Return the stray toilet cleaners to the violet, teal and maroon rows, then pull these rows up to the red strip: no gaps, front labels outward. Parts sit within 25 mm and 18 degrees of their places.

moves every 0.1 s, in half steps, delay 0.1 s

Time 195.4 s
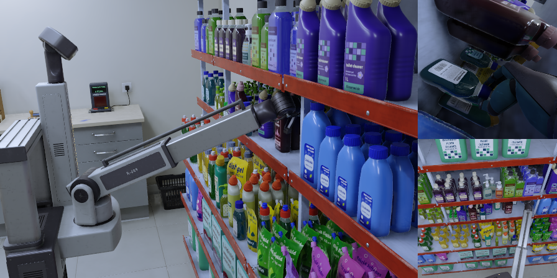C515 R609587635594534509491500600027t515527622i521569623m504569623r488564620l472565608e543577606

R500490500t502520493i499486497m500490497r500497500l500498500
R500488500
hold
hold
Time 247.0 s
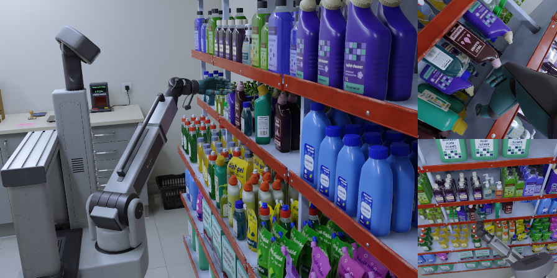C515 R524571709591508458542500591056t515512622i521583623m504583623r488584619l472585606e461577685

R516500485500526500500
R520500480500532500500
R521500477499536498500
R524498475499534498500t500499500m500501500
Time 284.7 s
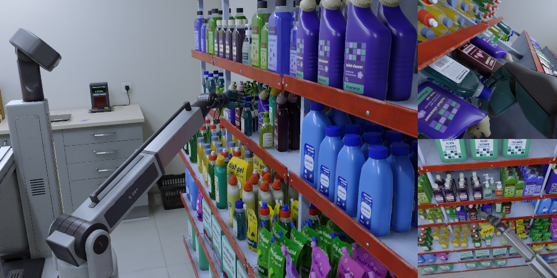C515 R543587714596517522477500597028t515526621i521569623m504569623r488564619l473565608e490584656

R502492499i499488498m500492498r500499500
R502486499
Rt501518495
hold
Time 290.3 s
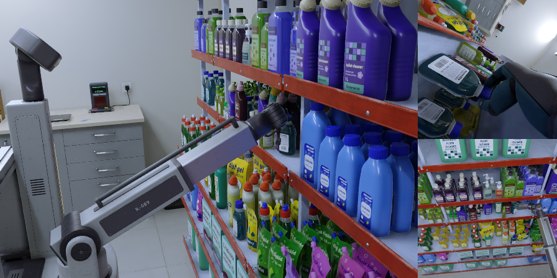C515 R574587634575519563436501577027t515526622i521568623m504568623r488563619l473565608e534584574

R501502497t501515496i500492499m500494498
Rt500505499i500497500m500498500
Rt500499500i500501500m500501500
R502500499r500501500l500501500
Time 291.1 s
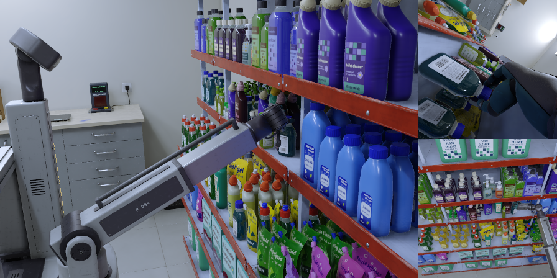C515 R574587634576519563436501577033t515523622i521571623m504571623r488566619l473567608e534584574

Rt500494500i500507500r500511500l500512499
Rt500496500r500509500
Rt500499500r500505500
hold
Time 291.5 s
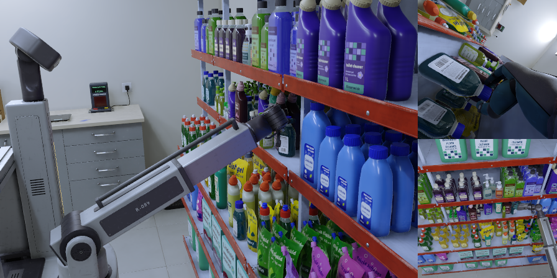C515 R574587634576519563436501577045t515517622i521578623m504578623r487577619l473579607e534584574

Rr500501500
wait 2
R480502487500502500500
R458502475500506500500
R438502471500508500500
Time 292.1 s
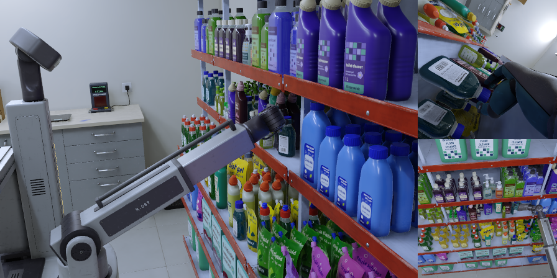C515 R569588632577519561438502578045t515517622i521578623m504578623r487578619l473579607e528585572

R425504472498510501500t500501500i500499500m500499499l500499500
R422506479498512504500
R427506483498512504500
R437510488499512503500l500501500
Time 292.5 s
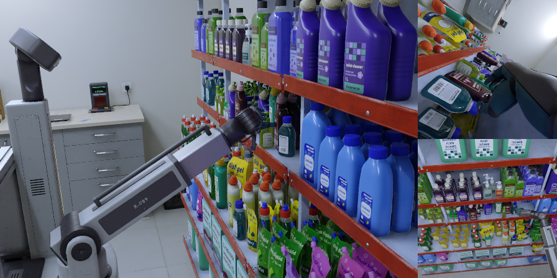C515 R553589626582521554445502583044t515518622i521577623m504577622r487578619l473578607e508587568

R445510493499510503500m500501500r500499500l500501500
R456510495498510504500m500500501l500498501
R470510498499510503500l500499500
R484506498m500499500
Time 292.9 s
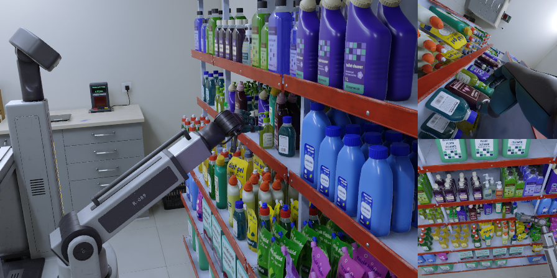C515 R542591625585523547452501588044t515518622i521577623m504577623r487577619l472578607e494589569

Rl500501500
hold
hold
B499501500
B498506500
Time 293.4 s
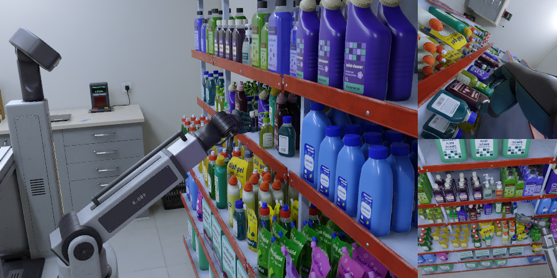C515 R542591625586523547452501588043t515518622i521577623m504576623r487577619l472579607e493589569

B496512500
B494519500
B492525500
B490531499
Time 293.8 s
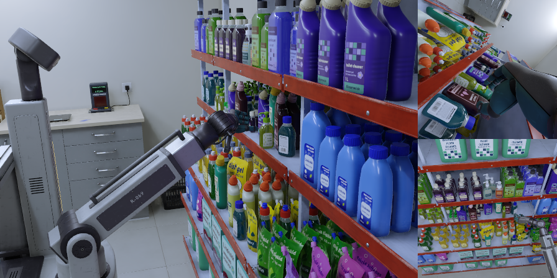C515 R538591631585523547452501588043t515518622i521577623m504576623r487577619l472579607e489589576

B488536499
B486541499
B485545499
B484548499
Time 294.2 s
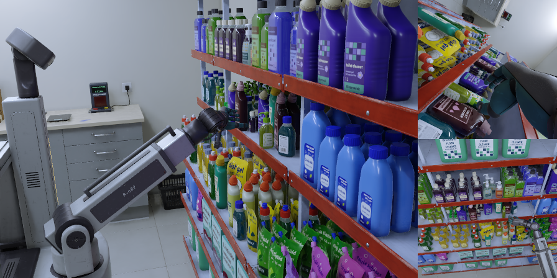C515 R528591648586523546452501588043t515518622i521577623m504576623r487577619l472579607e479589592

B483551500
B482553500
B481554499
B481555499
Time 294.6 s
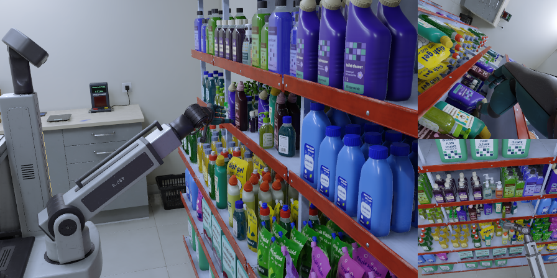C515 R516591666586523546452501588043t515518622i521577623m504576623r487577619l472579607e466589613

B482555499
B482554499
R503500498 B482552499
B483550499
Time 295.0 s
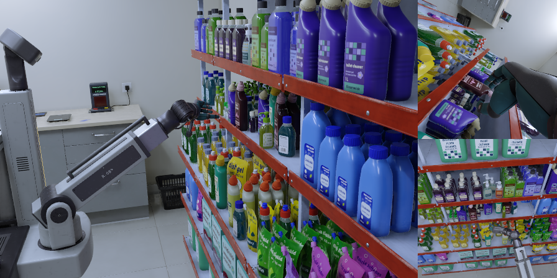C515 R503591688586523546453501588043t515518622i521577623m504576623r487577619l472579607e453589634

B485547499
B486543499
B487538499
B489533500
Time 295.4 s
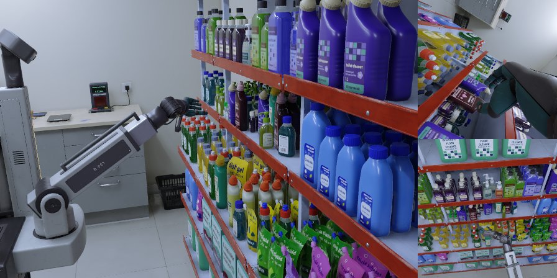C515 R491591707586523546453501588043t515518622i521577623m504576623r487577619l472579607e443589651

B491527500
B493521500
B495515500
B497509500
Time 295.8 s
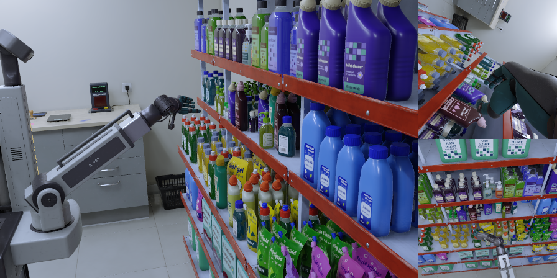C515 R486591715586523546453501588043t515518622i521577623m504576623r487577619l472579607e437589660

hold
hold
R512502471500502500500
R522502445499504503500
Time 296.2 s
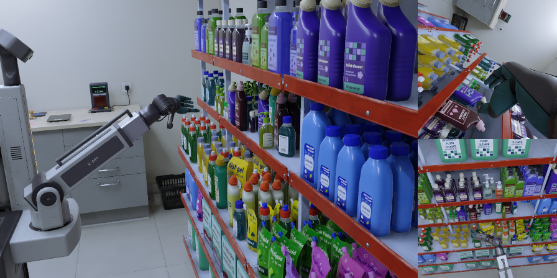C515 R486592714586522545454501589043t515518622i521577623m504576623r487577619l472579607e437589659

R528504425499506503500
R533506412499508503500
R534506406499508503500t500501500i500499500
R536504405499508503500
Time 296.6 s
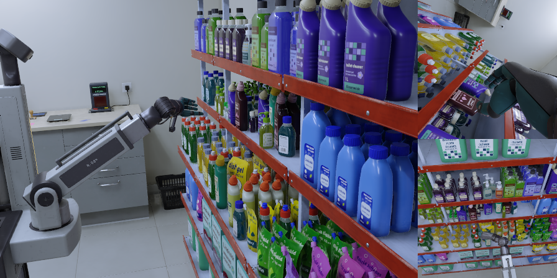C515 R493593696588524541458500591043t515518622i521577623m504576623r487577619l472579607e441590645

R536504405498510501500
R534506406498510501500l500499500
R534506406499508503500t500501500
R536504405499508503500
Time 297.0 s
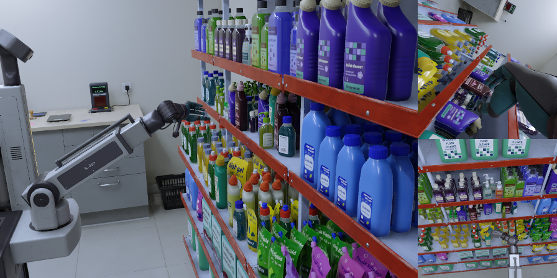C515 R500594675590526536463500593042t515519622i521576623m504576623r487577619l472578607e445590629

R536506405499510503500
R536508408499510503500i500499500m500499500r500499500
R536508408499508503500
R536510408499508503500
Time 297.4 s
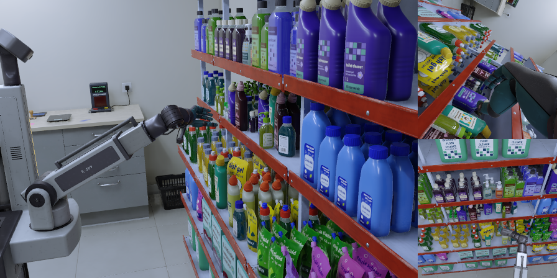C515 R507595656591527530468500595041t515519622i521576623m504576623r488576619l472578607e450590614

R534512409498510501500
R533514414498508501500
R529520424499508503500t500501500l500499500
R525526436499508503500
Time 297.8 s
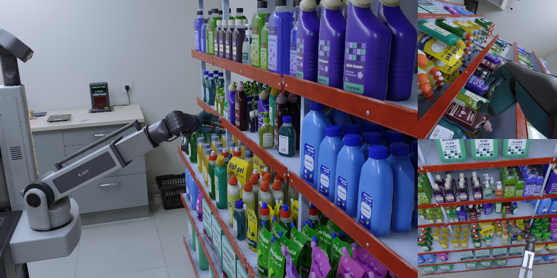C515 R514598636592529525474500596041t515519622i521575623m504575623r488576619l472578607e455592600

R520538454
R515554469498502501500l501499500
R511574481498502501500l501499500
R510590489499502503500
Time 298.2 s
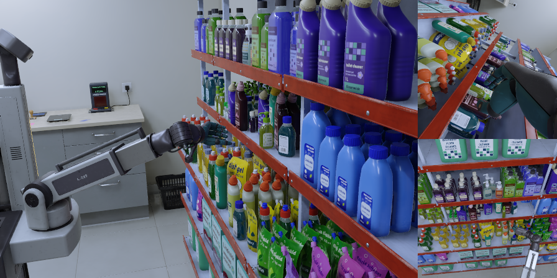C515 R518611626593530522476500597040t515520622i521575623m504575623r488576619l473576607e457602594

R507596493
R507598496
R508600497
R509600499
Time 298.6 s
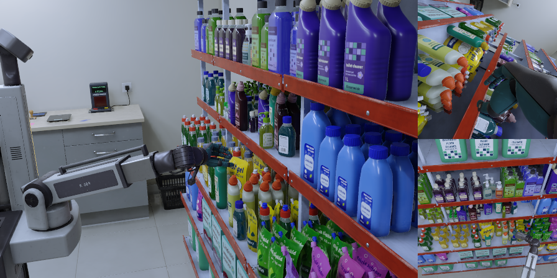C515 R519630625593530522477500597040t515520622i521575623m504575623r488576619l473576607e457620593

R508592502
R508584502499502503500
R511570502
R511556502
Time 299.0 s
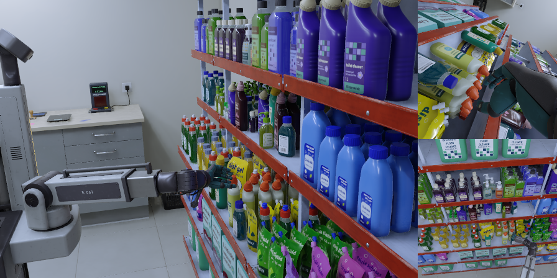C515 R521650625593531521478499597040t515520622i521575623m504575623r488576619l473576607e458635594

R506532501
hold
hold
hold
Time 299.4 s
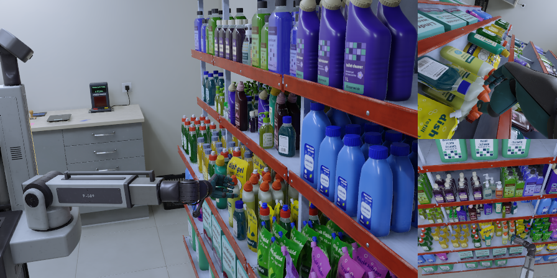C515 R522655625593531521478500597040t515520622i521575623m504575623r488576619l473576607e459638594

hold
hold
R501502502
hold
hold
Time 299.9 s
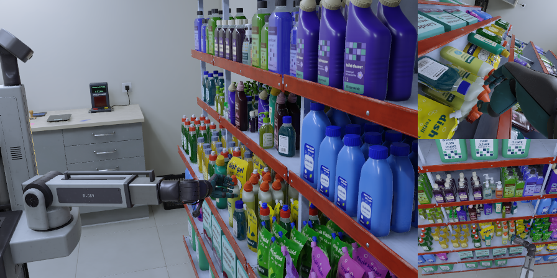C515 R522655626593531521478500597040t515520622i521575623m504575623r488576619l473576607e459638594

hold
R507518500
R513536501
R517542501499500498500
R517542501
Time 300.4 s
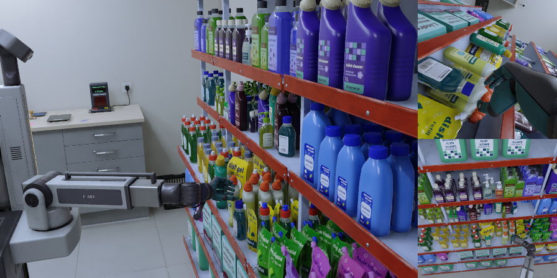C515 R524660626593531521478500597040t515520622i521575623m504575623r488576619l473576607e461644594

R514536500
R511528502
R508516502
hold
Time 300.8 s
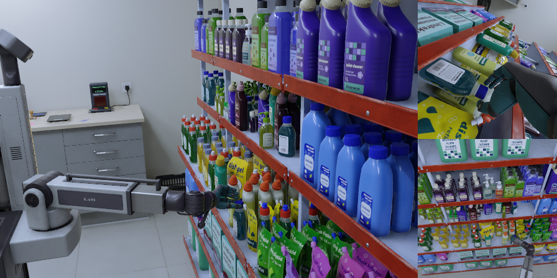C515 R527668626593530521478500597040t515520622i521575623m504575623r488576619l473576607e463649594

hold
R500500500t500502500i500499500m500499500r500499500l499494501
Rt500505500i500495500m500496500r500496500l499491501
Rm500496500r500496500
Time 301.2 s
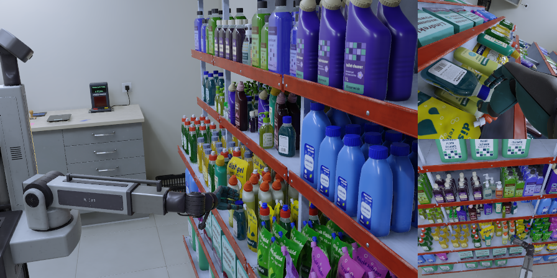C515 R527668626593531521478500597037t515522622i521574623m504574623r488575619l472571608e463649594

Rt500505500i500495500m500496500r500496500l500497500
Rt500504500i500495500m500496500r500496500
Rt500504500i500497500m500495500r500496500l500498500
Rt500503499m500499500r500495500l500499500
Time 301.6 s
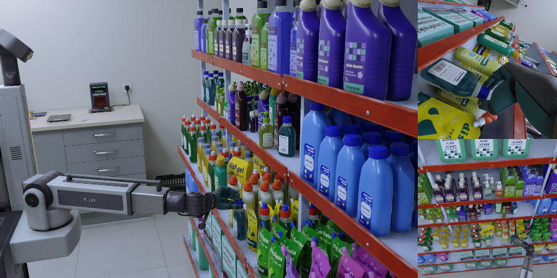C515 R527668626593531521478500597029t515525622i521569623m504570623r488569619l472567608e463649594

Rt501512496i500494499m500498499r500496500
Rt501519493i500490498m500496498
Rt502521493i499488497m500494498
R502500499i499486497m500492498r500498500
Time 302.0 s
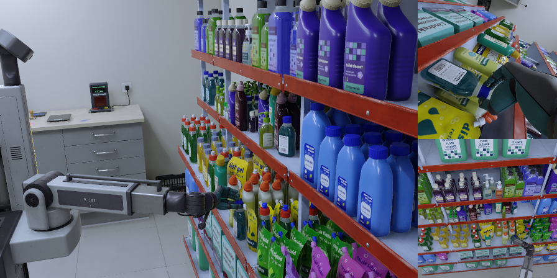C515 R527668626593531521478500597027t516528621i521570623m504570623r488565619l472566608e463649594

R502494499l500499500
R500488500
R500490500t501519493
hold
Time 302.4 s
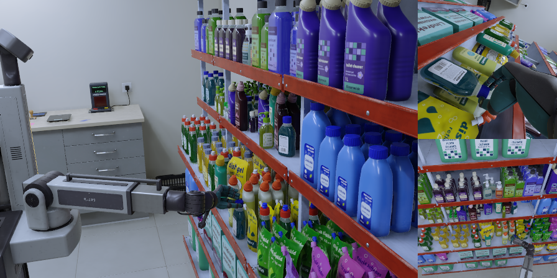C515 R527666626593531521478500597026t516528621i521569623m504570623r488564619l472566608e463648594

hold
hold
R498472494500496500500
R497444488500492500500
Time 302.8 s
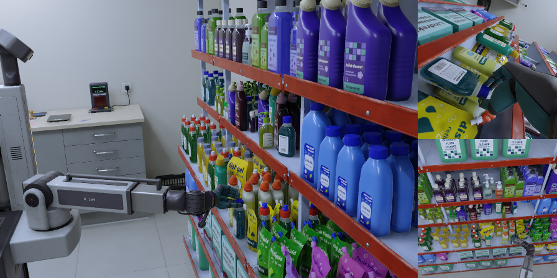C515 R526662625592531523476501597026t516528621i521569623m504570623r488564619l472565608e463645593

R492424488500490500500
R492412491500492500500
R495404496
R499402498t500519494
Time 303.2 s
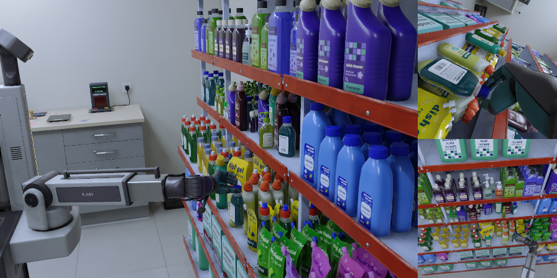C515 R525645624591531527471501596026t516528621i521569623m504570623r488564619l472565608e464629590

R500400500502502499500
R504400502
R506400506500502500500
R505400508500504500500
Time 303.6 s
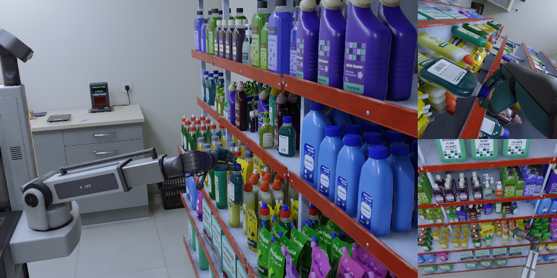C515 R525623624591532526473500596026t516528622i521569623m504570623r488564619l472565608e465611591

R507404515
R510410522
R513420532
R517428544
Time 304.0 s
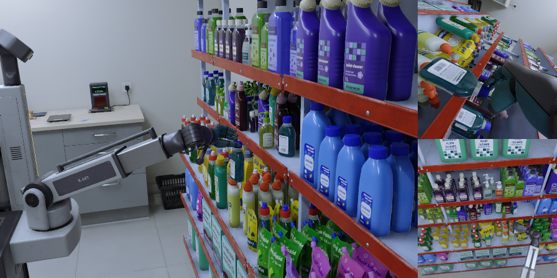C515 R527602629592532524474501597026t516528622i521569623m504570623r488564619l472565608e467593595

R522434560
R524438570
R526438574502498499500
R527438575502496499500
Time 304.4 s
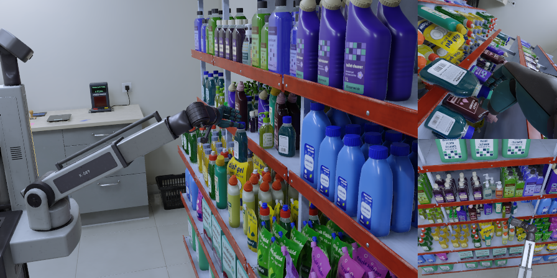C515 R532586646591532525473500596026t515528622i521569623m504570623r488564619l472565608e473581607

R531446573500496500500
R531454573500496500500
R535468575502496499500
R540484577502494499500
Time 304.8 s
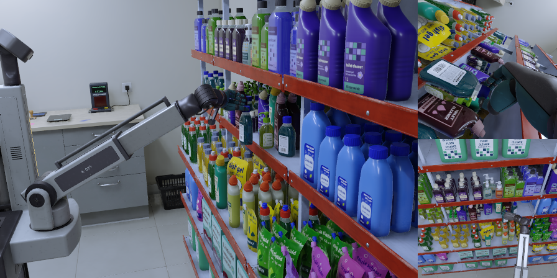C515 R540578663591532528470500596026t515528622i521569623m504570623r488564619l472565608e481571621

R545494573500494500500
R547500569500494500500
R545500559
R539500546501496497500
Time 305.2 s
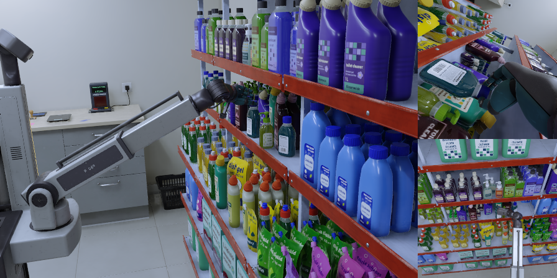C515 R549577677589532531467500594026t515528622i521569623m504570623r488564619l472565608e492570633

R529500534
R521502522500498500500
R512502511
hold
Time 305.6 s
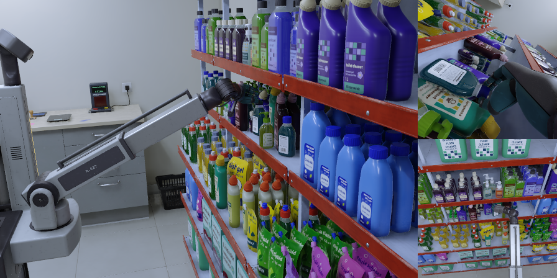C515 R554578683589532532466501594026t515528622i521569623m504570623r488564619l472565608e498570638

hold
hold
Rt500518494m501492497
R500498496
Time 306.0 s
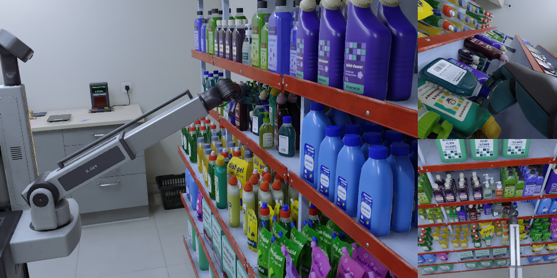C515 R554578683589532533466500594026t515528622i521569623m504570623r488564619l472565608e498570638

hold
R499498498
hold
hold
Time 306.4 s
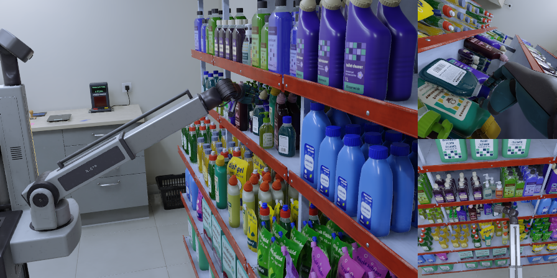C515 R553578682589532533466500594026t515528622i521569623m504570623r488564619l472565608e498570638

hold
R510510508
R519522519
R523528521499498503500
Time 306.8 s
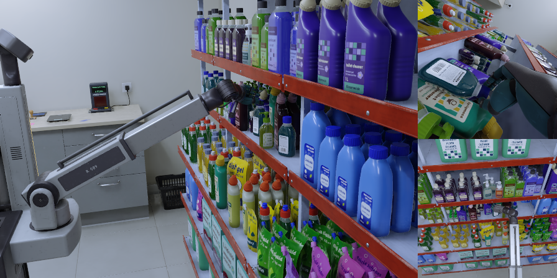C515 R556581685589532533465500594026t515528622i521569623m504570623r488564619l472565608e499572640

R521528517
R514526510
R505522504
R502512499
